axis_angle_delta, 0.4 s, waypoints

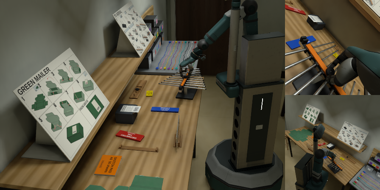R 105 422 154, -3 2 -100, 20 98 1, 10, tips 9 29 124, 15 64 125, 7 44 68. Base. Camera -1791 971 1025, 88 -12 -45, -16 -98 -7

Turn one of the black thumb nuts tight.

position: 0.3 -0.2 0.0; rotation: 0.20 0.56 -0.81 26.2; gripper: 0.0; thumb: 1.1 2.6 -0.9; index: 0.4 -2.4 -0.9; middle: 0.0 0.0 -0.4
base: 0.0 0.0 0.0
